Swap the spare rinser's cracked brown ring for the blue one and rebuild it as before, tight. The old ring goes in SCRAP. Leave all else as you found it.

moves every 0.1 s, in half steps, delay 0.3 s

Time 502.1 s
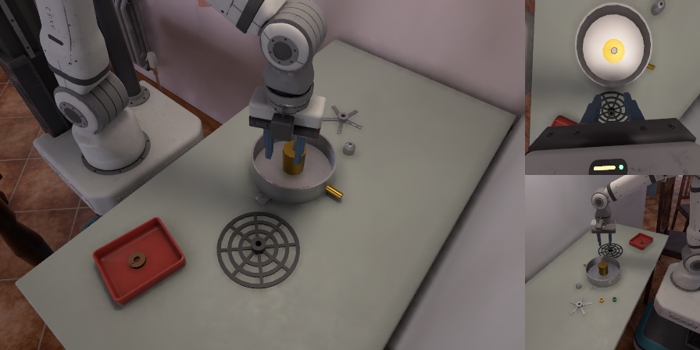C552 R510616355500600500597500474040e431522390

R474542434499390503500
R475552435498394501500
R476560441500402500500
R483554459500430500500
R491542479498458501500
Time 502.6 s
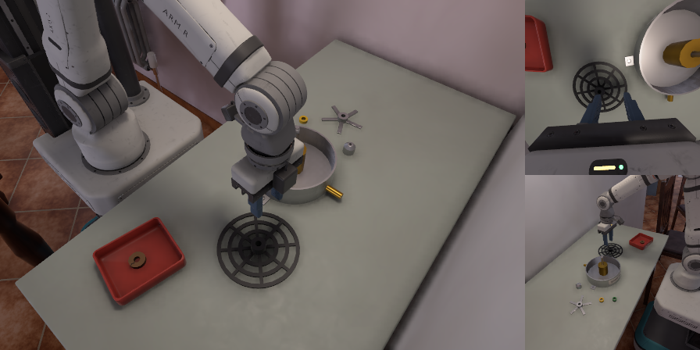C552 R502627335500600500564500577040e435524383

R496522493498480501500
R499506498
hold
hold
hold
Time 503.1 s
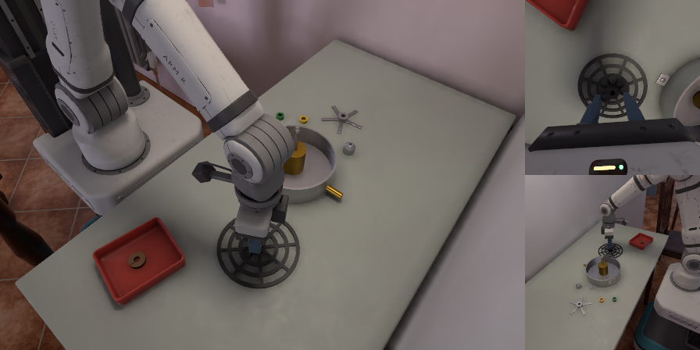C552 R499638327500600500522500598040e440527375

R500516500
R500532500
R500536500
R500530500500500500479
R500520500
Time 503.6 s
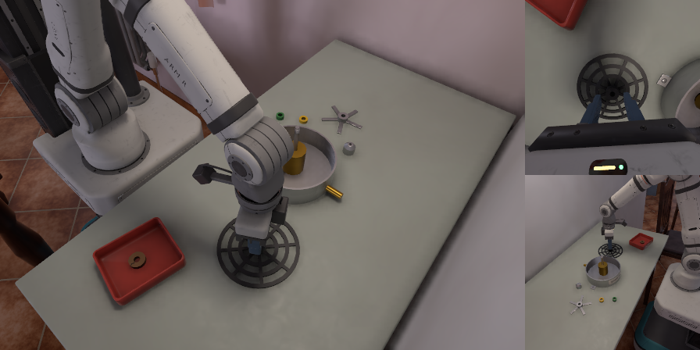C552 R499641327500600500522500598040e440527375

hold
R500500500
hold
hold
hold
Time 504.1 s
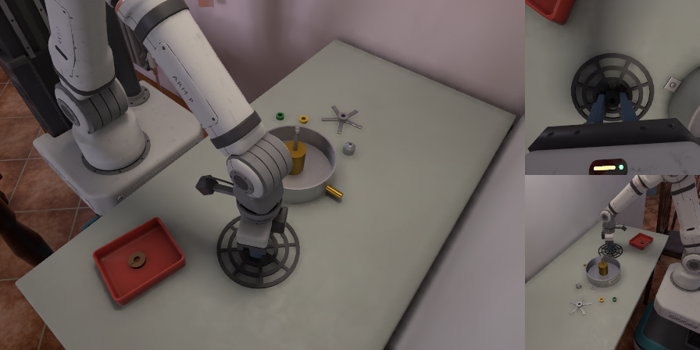C552 R499646327500600500522500598026e443529372

R500500500499500498490
hold
R500500500500500500500
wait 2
R498480501
R499456503
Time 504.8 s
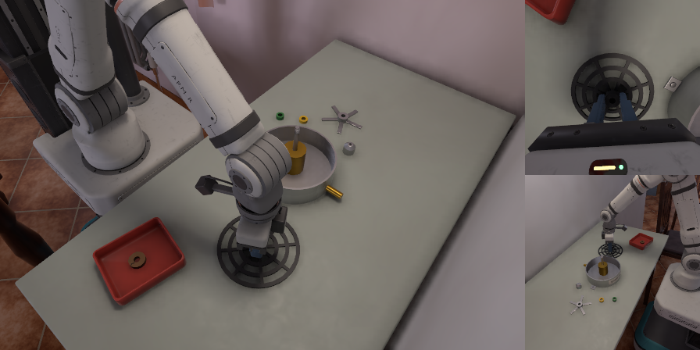C552 R499646327500600500522500598026e443529372

R503428508
R506410517
R513404535
R520408549
R525420565
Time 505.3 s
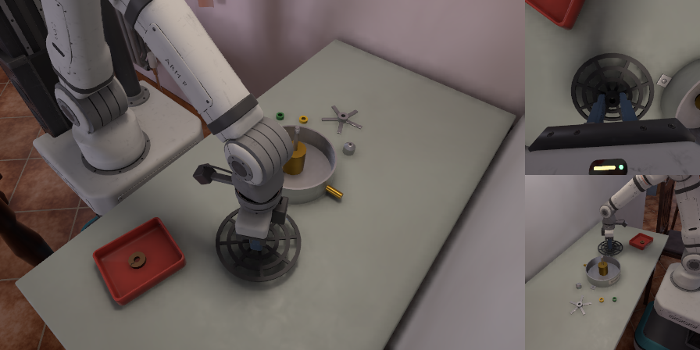C552 R500638328500600500522500598026e439526376

R530430576
R534444585
R537458590500502500500
R539472596
R540482598
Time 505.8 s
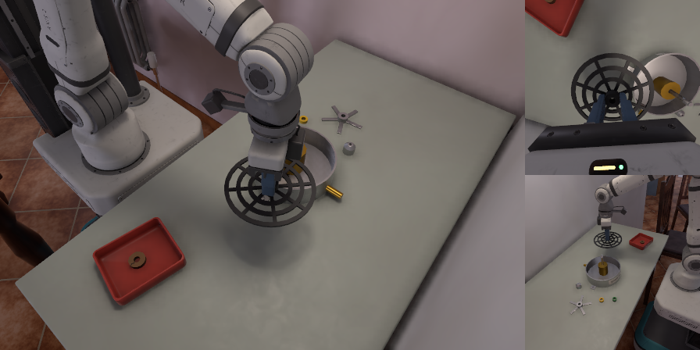C552 R505614342500600500522500598026e431522387

R536498589
R530512571
R519522545
R509526521
R502522506
